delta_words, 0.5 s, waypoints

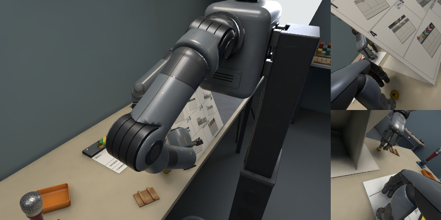R -88 691 957, 0 100 0, 1 0 -100, 34, tips 17 22 124, 26 72 125, 6 72 124, -13 40 66. L 31 664 746, -1 100 -1, 47 0 -88, 39, tips 17 -19 124, 26 -74 124, 6 -75 124, -13 -40 67. Base. Camera 711, 2 49 87, 100 -4 0

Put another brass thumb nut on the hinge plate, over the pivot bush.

R right 2 down 6 away 1 tipaway 0 open 1t501500501i500500500m500500500r500500500 L right 1 down 6 tipaway 0 open 1t500500500i500500500m500500500r500500500 B500500500
